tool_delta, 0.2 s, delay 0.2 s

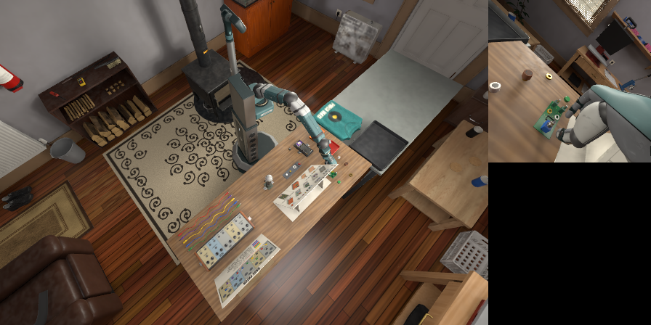R 508 1472 633, -1 100 -1, 65 0 -76, 14, tips 15 27 124, 16 67 125, 6 43 74. Base. Camera 1551, -7 90 42, 100 7 0

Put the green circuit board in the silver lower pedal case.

R511502517500499497501t500500500i500500500m500500500 B500500500
